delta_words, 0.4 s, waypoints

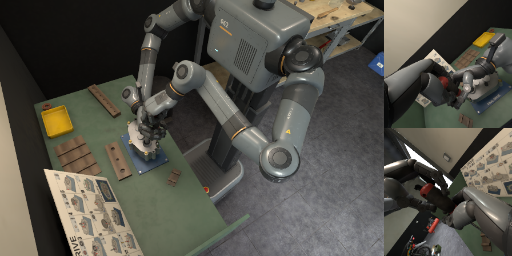R -34 718 487, 93 -1 -37, -37 1 -93, 4, tips 17 37 123, 24 57 125, 6 57 125, -14 57 121. L -61 666 497, 0 100 1, 92 0 40, 26, tips 17 -26 123, 26 -70 125, 6 -68 125, -13 -40 65. Base. Camera 1807, 8 82 57, 99 -10 0

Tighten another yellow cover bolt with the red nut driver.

R right 1 near 1 tipaway 0 open 1t499500501i500500500m500500500r500500500 L right 1 up 1 near 2 cw 36 close 15t501488498i499508499m500506498r500500495 B500500500
